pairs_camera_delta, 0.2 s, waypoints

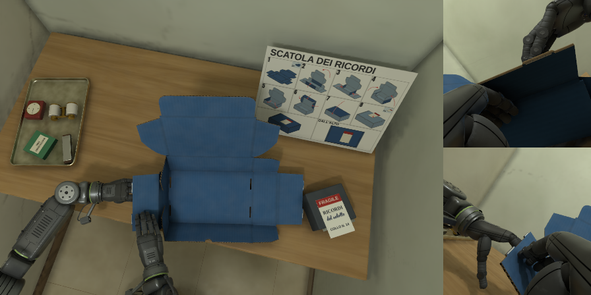R -225 240 866, -32 -30 90, -11 -93 -35, 81, tips 13 -11 103, 18 90 104, 2 92 105, -10 90 102, -24 88 86. L -239 152 921, 72 20 67, -70 28 66, 75, tips 12 4 104, 17 -84 105, 3 -83 106, -11 -83 103, -23 -82 89. Base. Camera 1769, -1 -33 -94

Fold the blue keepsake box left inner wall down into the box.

R: position x=+0 y=-3 z=-7 rotation rx=-0.2 ry=+0.1 rz=+0.0 thumb thumb_x=+0 thumb_y=+0 thumb_z=+0 index index_x=+0 index_y=-1 index_z=+0 middle middle_x=+1 middle_y=-2 middle_z=+0 ring ring_x=+0 ring_y=-1 ring_z=+0 little little_x=+0 little_y=+0 little_z=+0 | L: position x=+0 y=+0 z=+0 rotation rx=+0.1 ry=-0.1 rz=+0.1 grip=+1 index index_x=+0 index_y=+0 index_z=+0 middle middle_x=+1 middle_y=-1 middle_z=+0 ring ring_x=+0 ring_y=+1 ring_z=+0 little little_x=+0 little_y=-1 little_z=-1
